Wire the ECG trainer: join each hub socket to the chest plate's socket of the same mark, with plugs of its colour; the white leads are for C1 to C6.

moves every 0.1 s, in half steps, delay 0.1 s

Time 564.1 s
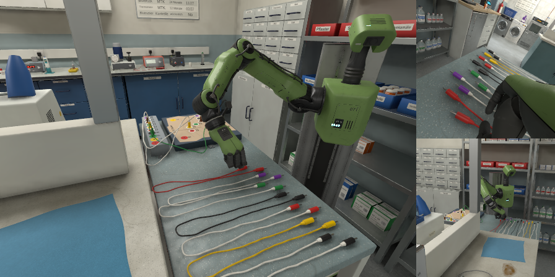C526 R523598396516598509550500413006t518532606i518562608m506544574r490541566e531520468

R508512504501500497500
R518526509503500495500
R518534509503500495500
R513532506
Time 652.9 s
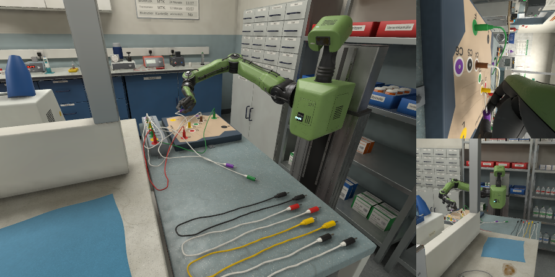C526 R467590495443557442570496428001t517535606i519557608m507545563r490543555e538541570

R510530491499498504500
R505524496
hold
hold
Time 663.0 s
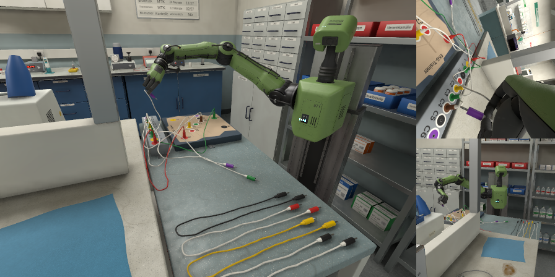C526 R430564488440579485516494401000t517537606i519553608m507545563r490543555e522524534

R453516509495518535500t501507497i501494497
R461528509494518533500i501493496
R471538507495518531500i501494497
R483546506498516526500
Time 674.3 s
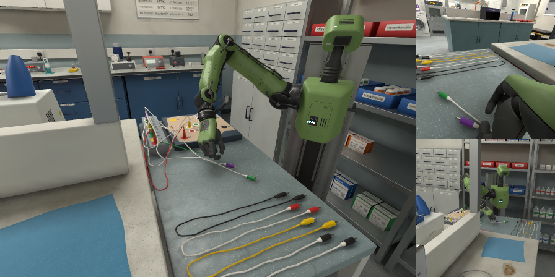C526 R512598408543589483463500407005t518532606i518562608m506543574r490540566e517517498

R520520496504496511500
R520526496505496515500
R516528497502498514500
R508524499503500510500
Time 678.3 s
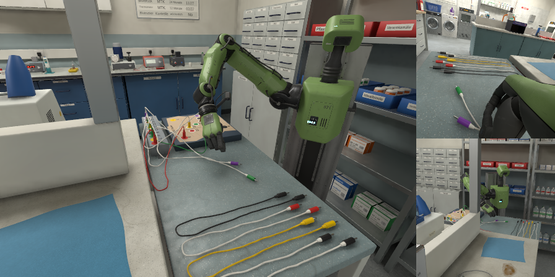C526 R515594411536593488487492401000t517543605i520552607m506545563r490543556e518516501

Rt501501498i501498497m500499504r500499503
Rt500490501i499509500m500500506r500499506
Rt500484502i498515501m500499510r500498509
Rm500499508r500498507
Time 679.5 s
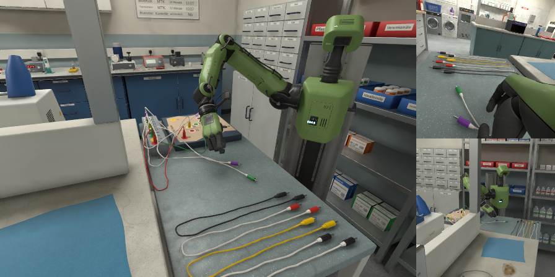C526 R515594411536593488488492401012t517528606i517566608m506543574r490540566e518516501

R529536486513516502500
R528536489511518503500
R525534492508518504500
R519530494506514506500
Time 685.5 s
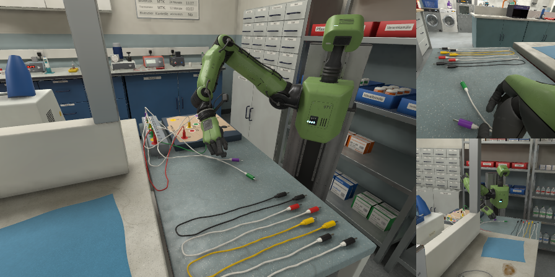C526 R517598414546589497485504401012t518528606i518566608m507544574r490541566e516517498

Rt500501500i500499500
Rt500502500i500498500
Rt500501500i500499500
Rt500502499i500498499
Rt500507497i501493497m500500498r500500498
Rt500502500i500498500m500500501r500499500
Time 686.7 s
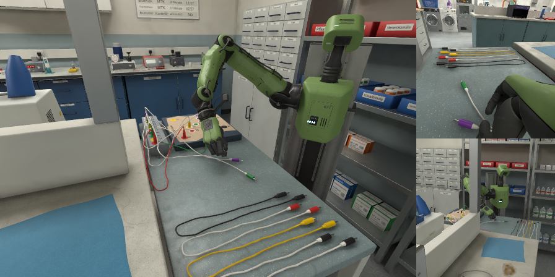C526 R517598414546589497485504401004t518533606i518561607m506544574r490540566e517517498

R511514501498494507500
R521526501495490512500
R523532501496492514500
R516532499496494514500
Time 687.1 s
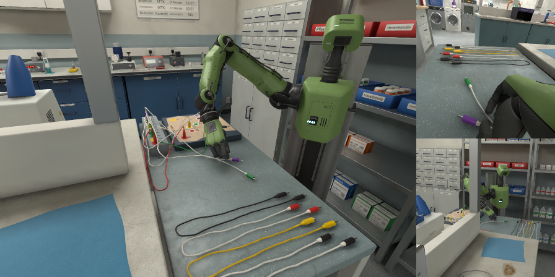C526 R520601414541591497490501401005t518532606i518562607m506544574r490540566e516517498

R508526499
R504520501499500504500
hold
R500502500
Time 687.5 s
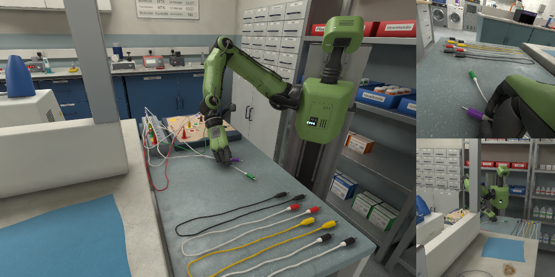C526 R521607414536593496491500400005t518532606i518562607m506544574r490540566e516519496

hold
hold
Rt500504501i500496501
hold
Rt499504500i500495500
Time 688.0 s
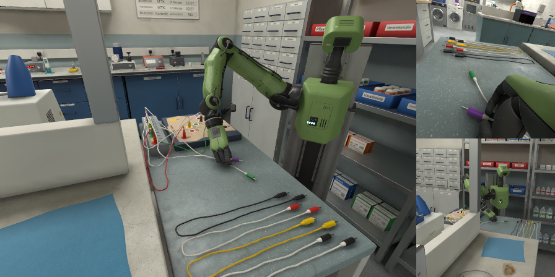C526 R521606414536593496491500400004t518533606i518561608m506544574r490540566e516519496

Ri500495500
Ri501495500
Rt500499500i501497500
Rt501503498i501495497m500500499r500500499
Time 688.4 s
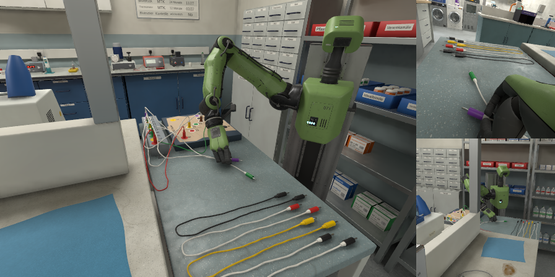C526 R521606414536593496491499400000t517537606i519556608m506544574r490540566e516519496

Rt501509495i502490494m500500497r500500497
Rt501512494i502488493
Rt501507496i500493496m500500497r500500497
R500498500t501506498i499495498m500500497r500500497
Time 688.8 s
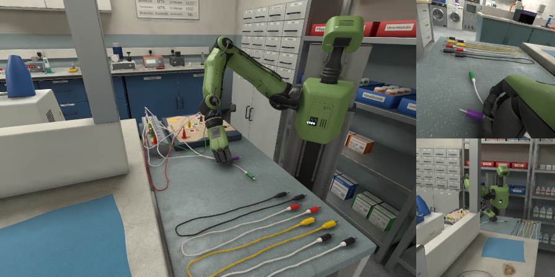C526 R521607414536593496491500400000t517537606i522553607m506544572r490540563e516519496

R498484501499498498500m500500497
R497466503499492496500t501506497m500500497r500500497
R494452506496484499500t501507497i500494497m500500497
R490448508492476507500m500500497r500501497
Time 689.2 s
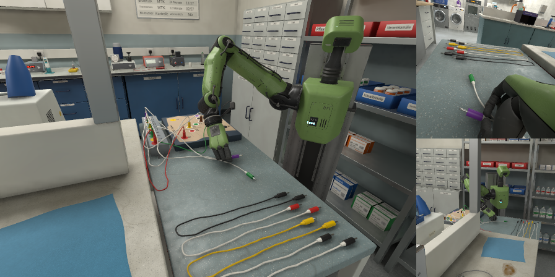C526 R521603414537593497493499400000t517537606i520553608m506544568r490540560e517518497

R488450508487472511500
R487452511485472513500m500500497r500501498
R483454512485472513500
R481454513486472515500
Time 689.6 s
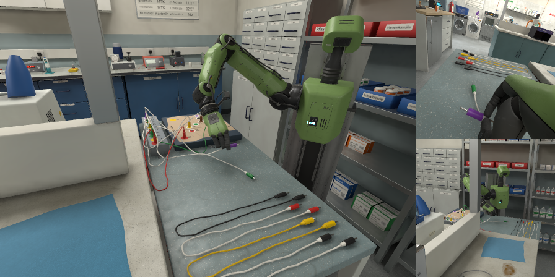C526 R518593416532595496513491401000t517537606i519553608m506544565r490541557e518516502

R481456513484472516500i501493496m500501499r500501499
R479456513484472516500
R480456515484474516500
R478458516484474516500
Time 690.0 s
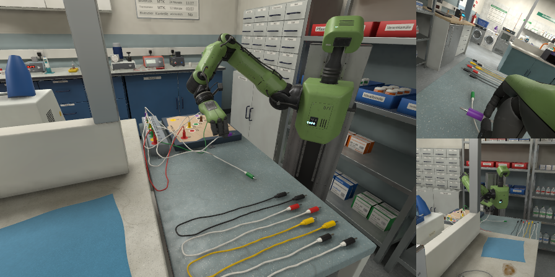C526 R513583418522597490534483407000t517537607i519553608m506545563r490542556e519516506

R478458516482474516500
R478460516482474516500
R476460516483476518500
R476460516483476518500
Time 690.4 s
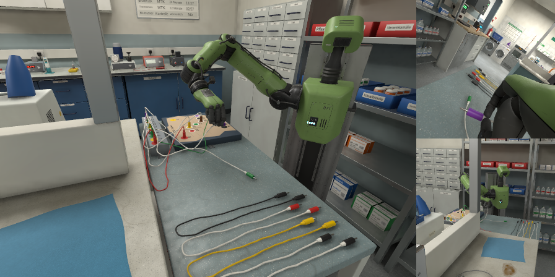C526 R509575421514597482550478417000t517537607i519553608m506545563r490543556e520516510

R476460516483476518500
R478464516485478518500
R486478509491486511500
hold
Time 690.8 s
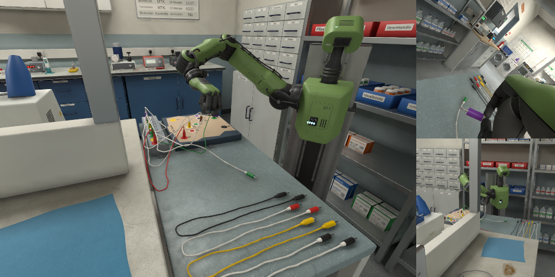C526 R503566424503595470569476431000t517537607i519553608m506545563r490543556e521516512

hold
hold
hold
B500500499
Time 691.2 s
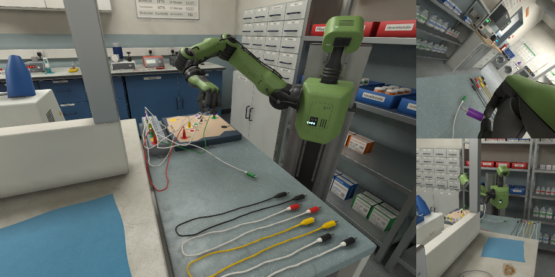C526 R502565424502595469571477433000t517537607i519553608m506545563r490543556e521516512

B500500490
B500500475
B500500457
R499498503 B500500444
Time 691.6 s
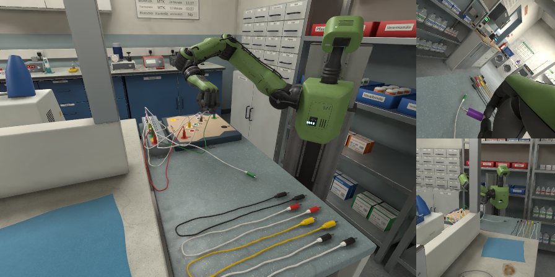C526 R501565428501595469569477431000t517537607i519553608m506545563r490543556e522516516

B500500434
R498498501 B500500430
B500500429
R500500500 B500500433
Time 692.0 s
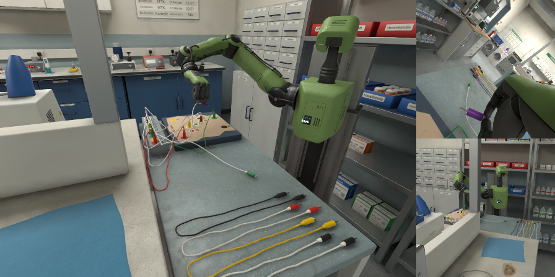C526 R492565453496595469555477420000t517537607i519553608m506545563r490543556e529516535

B500500441
B500500454
B500500470
R501500496500500500500 B500500486
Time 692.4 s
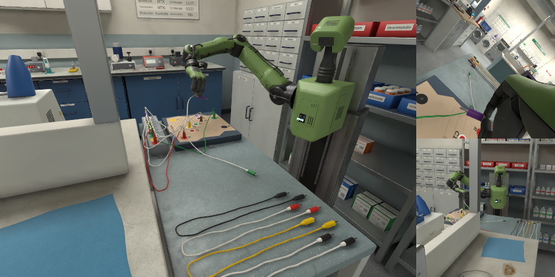C526 R489565478491595470540476411000t517537607i519553608m506545563r490543556e540516552

hold
hold
hold
hold
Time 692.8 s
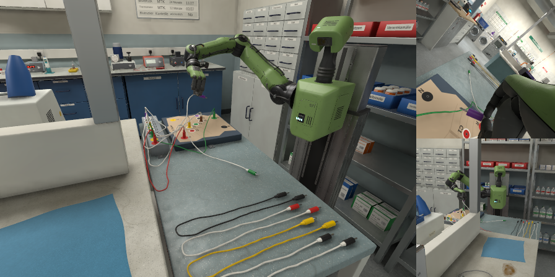C526 R489565481490595471538476410000t517537607i519553608m506545563r490543556e542516554

R498500513496488508500
R495500525490476514500
R495500531487470517500
R493500532487470519500
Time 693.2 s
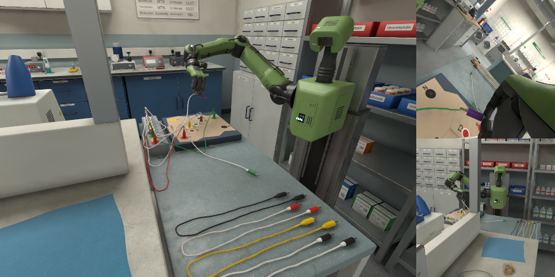C526 R489565483488593467546476415000t517537607i519553608m506545563r490543556e541518556

R495502531487472519500
R495504531487472517500
R493504532485474518500
R493506530485474518500
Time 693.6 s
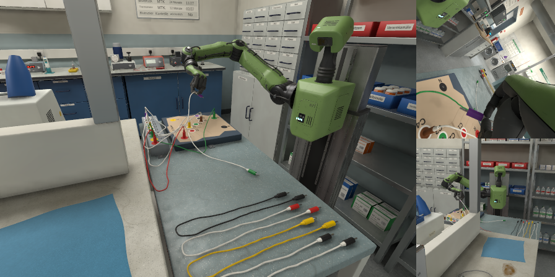C526 R487565490484587454566475429000t517537607i519553608m506545563r490543556e539523559

R495508529483474520500
R495510529483474520500
R494514527481476519500
R496516527481478519500
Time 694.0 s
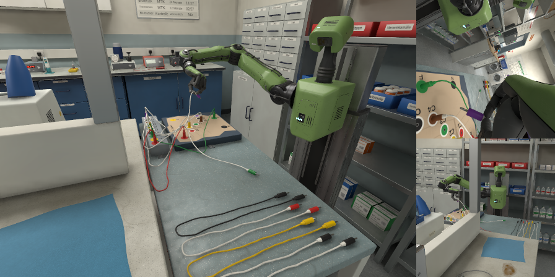C526 R486567496482578441582478446000t517537607i519553608m506545563r490543556e538529561

R497520522481478519500
R498524520482478521500
R499528515480480521500
R497530511480482521500
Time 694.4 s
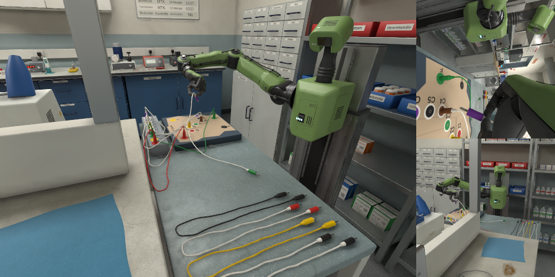C526 R485570500482566427592484463000t517537607i519553608m506545563r490543556e536535564

R498534507482486516500
R501536504487490513500
R500526500494494506500e496514501
R500508500
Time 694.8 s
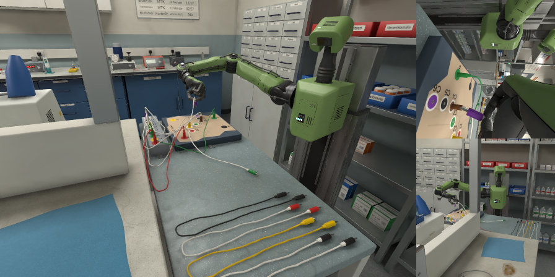C526 R485577501483554417597492475000t517537607i519553608m506545563r490543556e535541565

Rt501508496r500501500
Rt501507496
hold
R500504500
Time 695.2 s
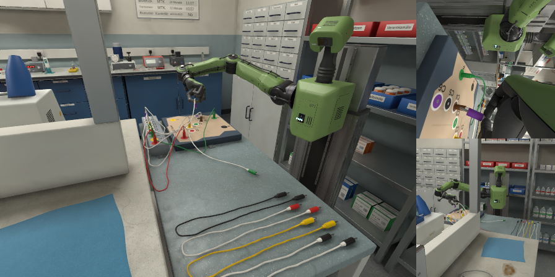C526 R485578501484553417597492476000t517537606i519553608m506545563r490543556e535541565

R503518503500498500500
R504534507499496498500
R502536508499496498500
R501528504
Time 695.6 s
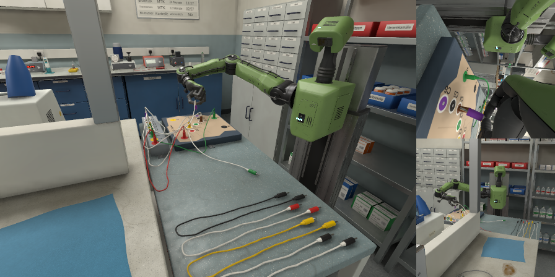C526 R485582502486553416597492478000t517537606i519553608m506545563r490544556e534542565

R500520500
R501514497
R499512498
R500510500
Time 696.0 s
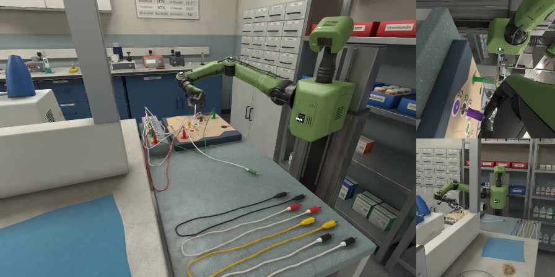C526 R485586503487553416597491479000t517537606i519553608m506545563r490544556e533544564

R500508500
R500506500
hold
R500502500t502508496
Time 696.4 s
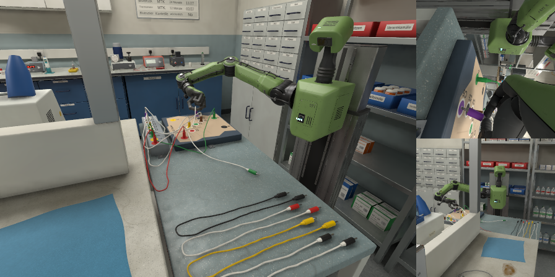C526 R485588503486553416597491479000t517537606i519553608m506545563r490544556e533544564

R501502502500498500500t502509495i502492495
R502502506t502511494i502490494
R502502512500496500500t502512494i501489493
R500502519500494500500t502513493i500487492
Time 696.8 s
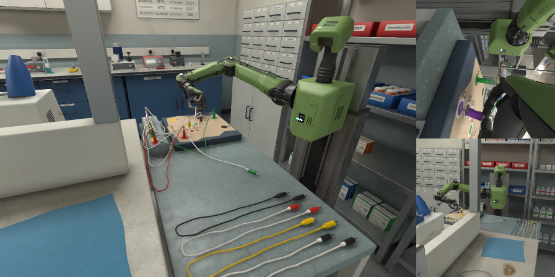C526 R486588503487553416598492480000t517537606i521553608m506545563r490544556e533544564

R500504521500494500500t503514492i502486491
R500506519500494500500t503515491
R501506515
R500504506
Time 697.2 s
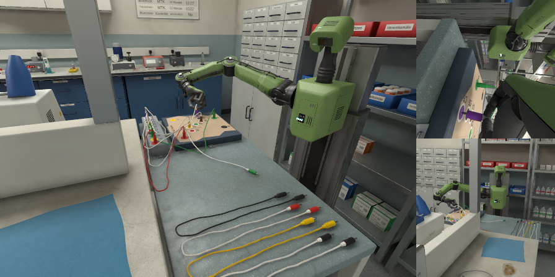C526 R486588506491553416598492484000t516538607i519553608m506545563r490544556e532544563

hold
R502502499500500500500
R502500499
hold
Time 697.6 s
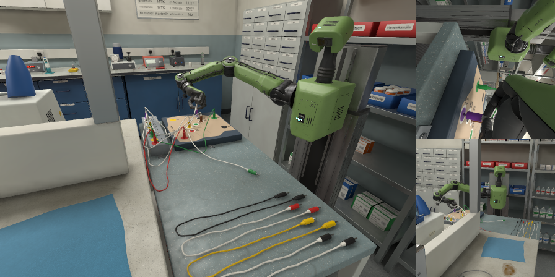C526 R486589507492553415598491485000t516538607i519553608m506545563r490544556e532544563

hold
Rt504514492i503487491
Rt503510495i502490494
Rt503507496i502492496
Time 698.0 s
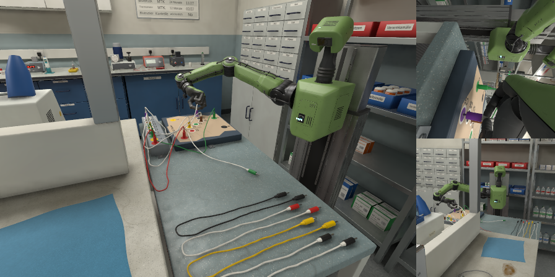C526 R486589507492552415598491485000t516538607i519553608m506545563r490544556e532544563

Rt503508495i502492495
Rt502510495i501490494
Rt502511494i500489493
R498504501t502513493i500487492
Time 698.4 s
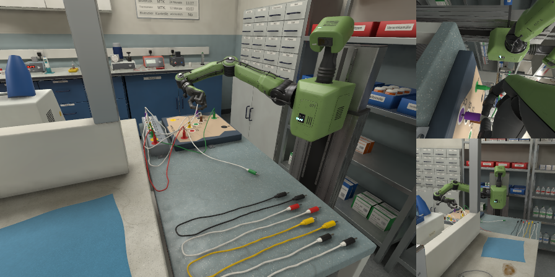C526 R487588507492553415598491485000t517537607i521554609m506545563r490544556e532544563

R500508500t503508496i502492495
R498514501t503510495i502491494
R496520501502502499500t503511494i502489493
R494524502t503512493i501488492
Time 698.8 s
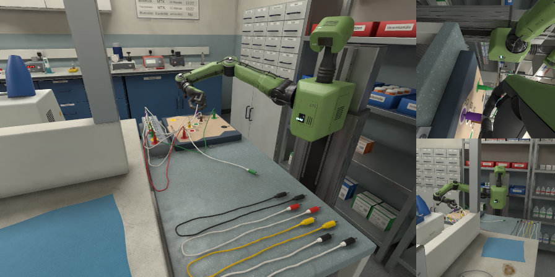C526 R487589507492553415599492485000t516538607i520554609m506545563r490544556e532544563

Rt503513493i502487492
Rt504515491i503485491
Ri503485491
hold
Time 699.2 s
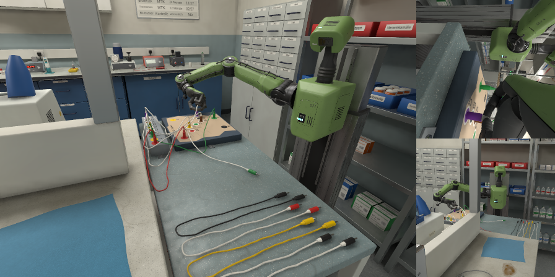C526 R486590507491553416598492484000t516538606i519554608m506545563r490544556e531544563

Rt504514492
R498506501t503510494i502491494m500500502r500499502
R500500500498498501500t502501498i500501498m500499507r500497506
R500498500t502495500i499508500r500498506
R501496504t502494500i499508500m500499508r500498507
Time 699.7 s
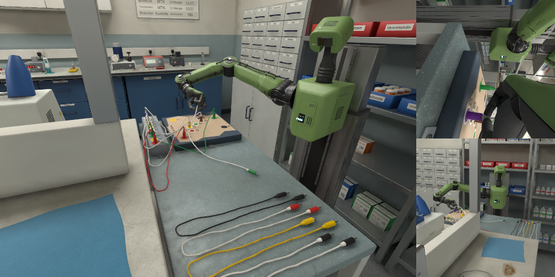C526 R486590507492553416599492485000t516537606i519555607m506544567r490541560e531544563

R504480513499498496500t501494501i499507500r500499505
R509466522499496492500t500497501i499502500
R513460508508500485500m500501502
R517460488518506477500t500501500i500499500
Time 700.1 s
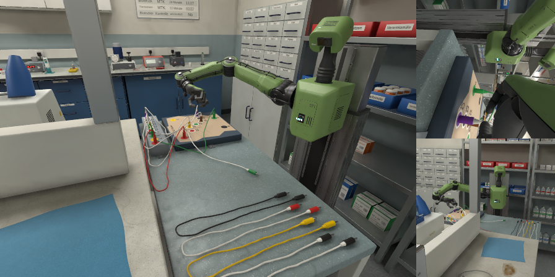C526 R488586510495553415598488487006t517531606i518563608m506543573r490540566e532544564

R520466470525512475500m500500501
R520472464525514475500
R519478462526516477500
R519482460524518477500
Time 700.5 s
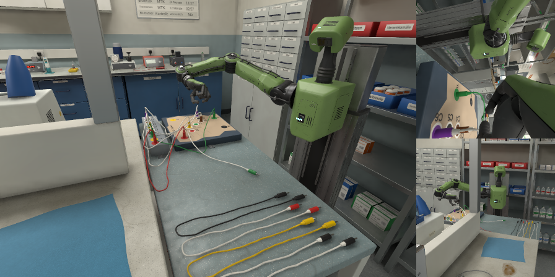C526 R491579504499568426593474475005t518532606i518562608m506543574r490540566e534539563

R520484458524520477500
R520486458523520480500
R519490460523522480500
R517490461523524480500
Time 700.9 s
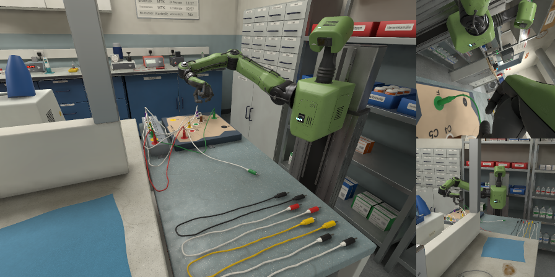C526 R495577496501580440584466457005t518532606i518562608m506543574r490540566e535535562

R516490459521526481500
R518490458520526483500
R518492458518526484500
R518494458517528482500
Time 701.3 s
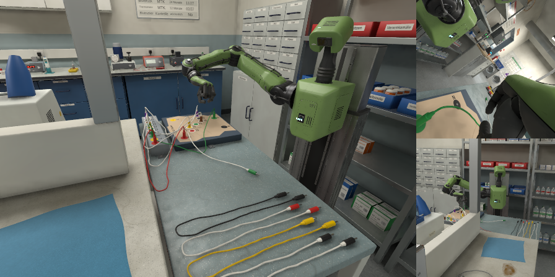C526 R499575488503588453569464437005t518532606i518562608m506543574r490540566e537530561

R517494456515530482500
R517496456516530484500
R515494457514532485500
R517494456512532486500
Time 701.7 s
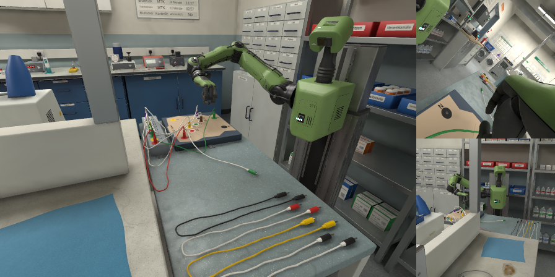C526 R503575479505593463549466420005t518532606i518562608m506543574r490540566e539525560

R518496458510532486500
R518496458510534486500
R515496457508536487500
R516498459505536490500
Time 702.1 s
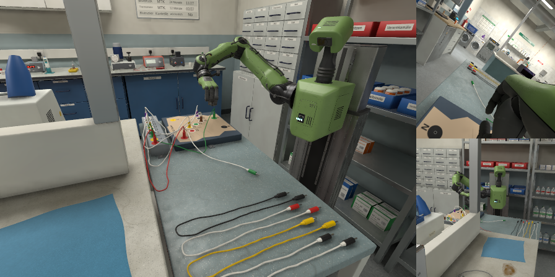C526 R506574471506595470524469408005t518532606i518562608m506543574r490540566e542520558

R517498461503536491500
R517498461501536489500
R515498463499536490500e515478493
R514500466495536491500e517484494
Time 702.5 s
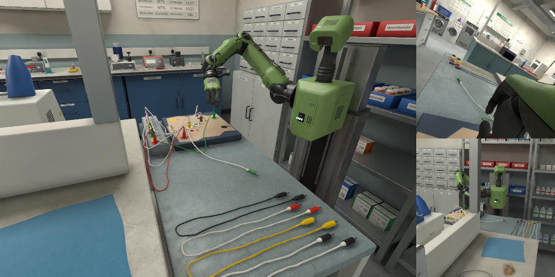C526 R510573463506595471496471404005t518532606i518562608m506543574r490540566e545514556

R513500470493538492500
R510496474491534492500e515486495
R508498485494520494500
R502498493
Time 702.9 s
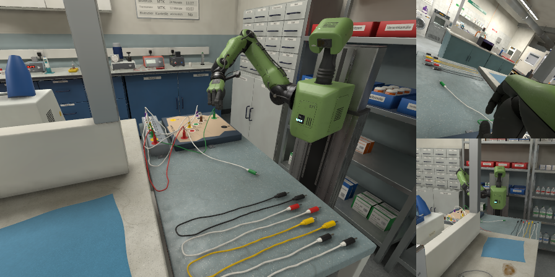C526 R512573457503594465471467410005t518532606i518562608m506543574r490540566e549511555

Re500502500
Re506504500
R502502499
hold
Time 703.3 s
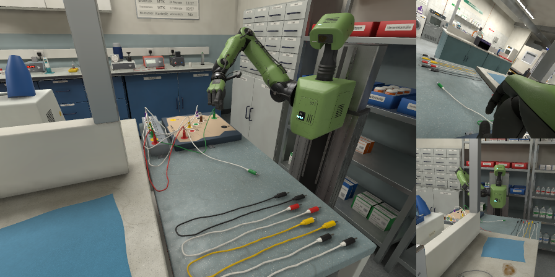C526 R512573456504593464470467410005t518532606i518562608m506543574r490540566e547509555

hold
B500500503
B500500510
B500500520
B500500528
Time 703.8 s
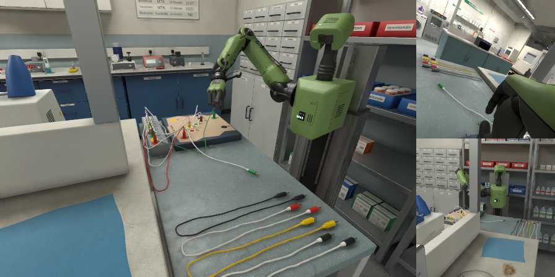C526 R513573455504593464471467410005t518532606i518562608m506543574r490540566e547509554

B500500535
B500500542
B500500550
B500500556
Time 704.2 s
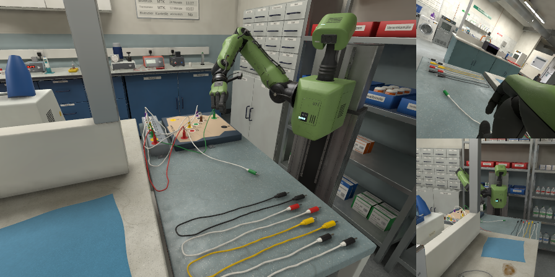C526 R516573444507593465480467408005t518532606i518562608m506543574r490540566e540509545

B500500561
R502500499 B500500567
B500500572
B500500576
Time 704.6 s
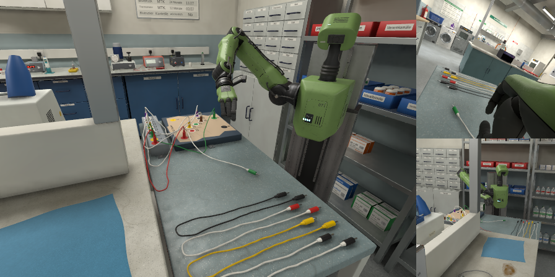C526 R525573424514593467496467406005t518532606i518562608m506543574r490540566e531509528

B500500579
B500500582
B500500585
B500500586
